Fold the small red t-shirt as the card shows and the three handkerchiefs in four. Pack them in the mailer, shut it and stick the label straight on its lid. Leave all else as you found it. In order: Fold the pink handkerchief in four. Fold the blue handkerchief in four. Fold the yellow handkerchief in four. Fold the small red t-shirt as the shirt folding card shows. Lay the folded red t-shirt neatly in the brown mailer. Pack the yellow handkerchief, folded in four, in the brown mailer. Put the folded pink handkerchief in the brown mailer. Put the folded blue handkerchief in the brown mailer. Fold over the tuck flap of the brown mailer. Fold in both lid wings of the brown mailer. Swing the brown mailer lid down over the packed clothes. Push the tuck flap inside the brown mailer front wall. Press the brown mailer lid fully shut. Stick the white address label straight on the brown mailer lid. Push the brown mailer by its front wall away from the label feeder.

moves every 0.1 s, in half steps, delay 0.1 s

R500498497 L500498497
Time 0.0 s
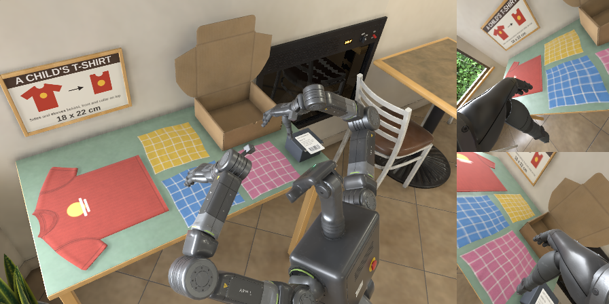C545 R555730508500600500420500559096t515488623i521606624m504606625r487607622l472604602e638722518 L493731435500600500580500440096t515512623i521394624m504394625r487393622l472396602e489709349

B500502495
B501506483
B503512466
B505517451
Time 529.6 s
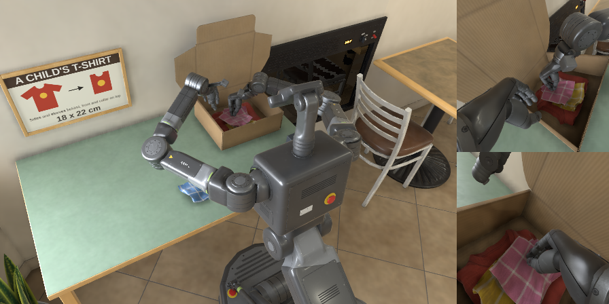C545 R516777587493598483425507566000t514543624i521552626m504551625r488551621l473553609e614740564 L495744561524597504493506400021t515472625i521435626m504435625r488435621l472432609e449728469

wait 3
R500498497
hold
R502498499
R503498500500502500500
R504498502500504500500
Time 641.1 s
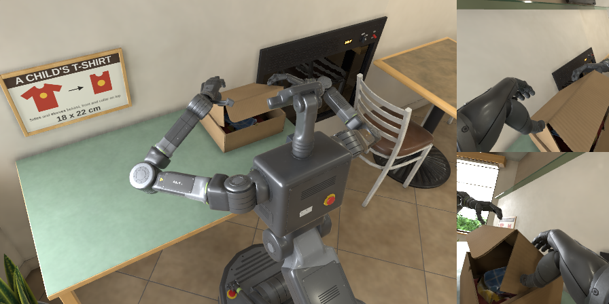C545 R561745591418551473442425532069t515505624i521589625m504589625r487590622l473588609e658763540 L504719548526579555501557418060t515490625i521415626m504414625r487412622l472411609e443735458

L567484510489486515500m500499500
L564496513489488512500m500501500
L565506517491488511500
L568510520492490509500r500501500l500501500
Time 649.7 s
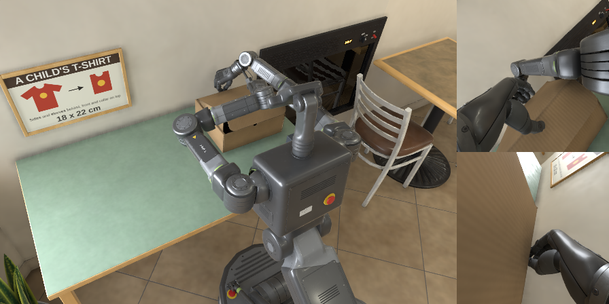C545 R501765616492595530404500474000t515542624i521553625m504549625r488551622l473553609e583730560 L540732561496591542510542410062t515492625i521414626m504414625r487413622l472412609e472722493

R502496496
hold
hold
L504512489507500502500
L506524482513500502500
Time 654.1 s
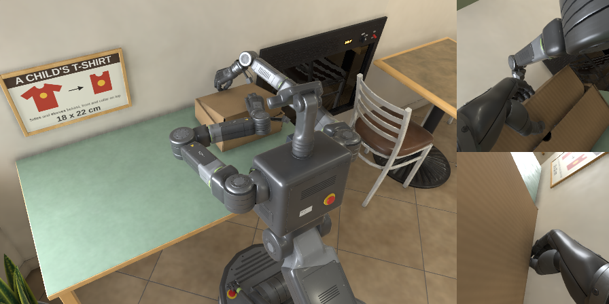C545 R501765616492595530404500474000t515542624i521553625m504549625r488551622l473553609e584730560 L539750562494580560508561421063t515492624i521414625m504414625r487413622l472412609e468736489

L500510497
Rt501506498i500497499 L499508496503500500500t498498501
Lt499500500
Rt501505499 Lt500496500i500503500m500501500r500506500l500506500
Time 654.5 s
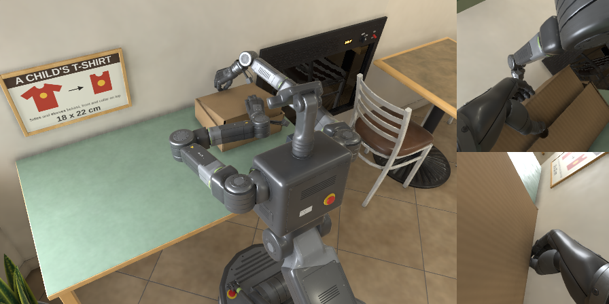C545 R501765616492595530404500474000t515543623i521553625m504549625r488551622l473553609e584730560 L539752562494578562508562422064t515493625i521414625m504414625r487413622l472412609e468737489

Lt500493500i500504500m500502500
hold
hold
R499494498 L500496500497500500500i499504500m500502500
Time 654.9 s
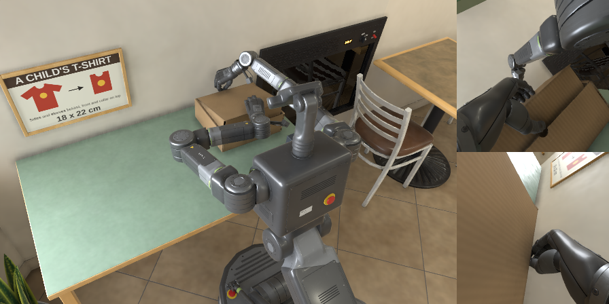C545 R501765616492595530404500474000t515543624i521553625m504550625r488551622l473553609e584730560 L539752562494578562508562422062t515491625i521414625m504415626r487419622l473418609e468737489

R497492500 L500494500494500500500r500501500
R497488500t501505498m501499499 L500492497492500499500t499494499i500505500l500501500
R499486498t501506498i499496499 L500492497490500498500i500504500e500484503
R499482498t501508497i499495498m500498499 L500492497490500498500t499497500m500502500r500502500l500502500
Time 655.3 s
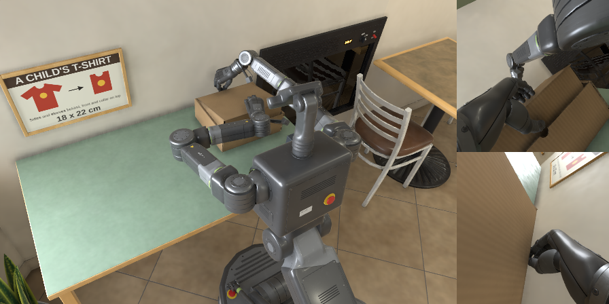C545 R501763617492595530404500474000t515543624i521553625m504550625r488551622l473553609e582729559 L539752562494581558508558419058t516489625i521416625m504416626r487420622l473418609e468735489

R499480498t501509497i499494498 L500494497489500499500t499498500i500504500m500502500r500503500l500503500
R500478500t501510496i499493497m500497498 L500494497487500501500t499499500i500503500
R500474500t501507498i500495498m500498499 L500496497486500499500
R500472497t502509496i500493497 L500496497487500498500i500502500
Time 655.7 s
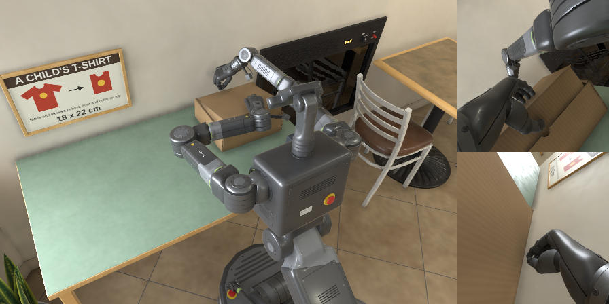C545 R501760617492595530404500474000t515544623i521553625m504549625r488551622l473553609e580726558 L539751562495586551508551414058t516490625i521416626m504417626r487423622l473421609e469733490

R502466496t501506497i500495498 L500498497487500498500t499499500
R507460499t501502498i500498499m500501499r500501500l499501500 L502500496486500499500
R513454499t500496500i500502500m500504500r500504500l499504500 L502500496486500499500
R517448501t500493501i500504500m500507500r500505500l500505500 L502500496486500499500t500503500i500497500m500497500r500491500l500493501
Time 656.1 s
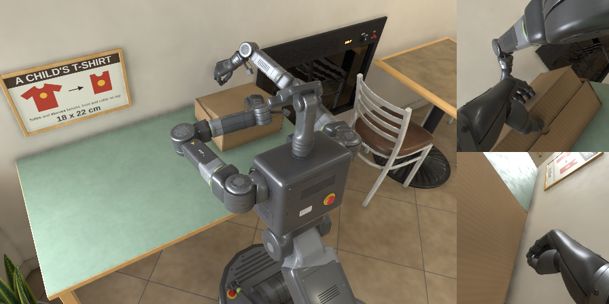C545 R501752618492595530404500474000t515543623i522553625m503550624r488552622l473554609e580721558 L539751561496591542509542410057t515489625i521417626m504417626r487423622l473421609e470731491

R523446502500502500500t500492502i500505501m500507501r500506500l500505500 L502504496487500498500
R520460499498504501500t500494501l500504500 L502504496492500499500i500497500m500496500
Ri499502500 Ll500497500
R503496497t500499500 Lm500499500
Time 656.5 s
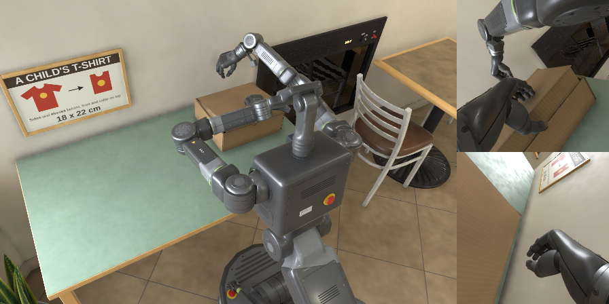C545 R505743618492595529403499475007t515536624i522558626m503558625r488558622l472560609e582718559 L539752560496594535510535407063t515492625i521414626m504414626r487414622l473414610e471731492

L499498498
R507492496498502501500t500496500i500505500m501505500r500505500l500505500 L500498497
R521480497497506505500t500490500i500510500m501511500r500509500l500509500 L500500497m500501500
R536470498495510510500t500496500i500504500m500504500r500504500l500504500 L502502496497500500500
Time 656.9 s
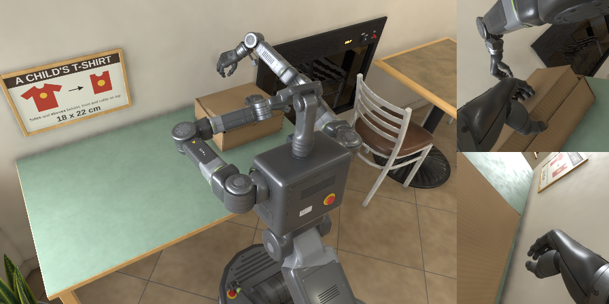C545 R506743618491595528403498476013t515533624i521561625m504561625r487561622l472563609e585718560 L539752560496594535510535407064t515492625i521413625m504413626r487414622l472412610e471731492

R544466496494514511500t500494500i500505500m500505500r500506500l500505500 L502504496494500500500i500501500
R550464496492516512500t500498500i500501500m500501500r500502500l500502500 L500506497m500502500
R556460497491516514500i500502500m500502500 L500506497496500498500
R560460496489518515500t500501500i500499500m500499500r500499500l500499500 L500506497494500500500
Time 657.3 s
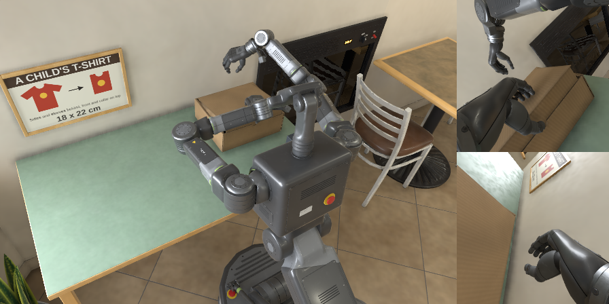C545 R516735618486596525401489487025t515527624i521567625m504567625r487567622l472569609e599722564 L539753560496595532510532406064t515492625i521414625m504413626r487414622l472412610e471731492

R563462493489520515500 L502506496494500500500
R566464490489520518500t501503500r500499500 L500506494494500500500
R567470489490522519500t500501500 L499506496496500498500m500503499
R568474486493522519500t500499500i500501500m500501500r500501500l500501500e587522496 L499506496496500498500
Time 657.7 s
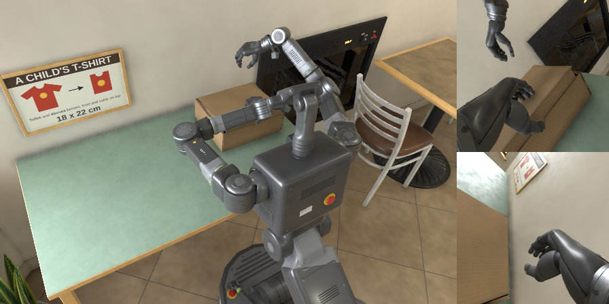C545 R529728617477595520403476503022t515529624i521566625m504566625r487566622l472568609e616727565 L540755560497596528510528405063t515492625i521414625m504413626r487414622l472412610e471732492

R566478485494522521500 L499508496
R565480483494522521500t500497500i500502500m500502500r500502500l500502500 L500508497
R562484483496520520500m500502500 L500506497m501502500
R555488484497518518500t500498500i500502500m500502500r500502500l500502500 L499506496
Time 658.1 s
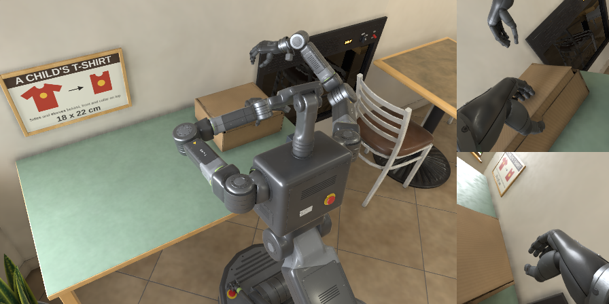C545 R544724614466592521410462520026t515526624i521567625m504567625r487568622l473570609e635732562 L540757560497596527510527404062t515492625i521414625m504415625r487414622l472412610e471733492

R549490484496518517500 L499506496497500500500
R544492483496516514500t500498500i500502500m500502500r500502500l500502500 L500504497
R539494484498514513500 L500504497m500501501
R529496488498510510500
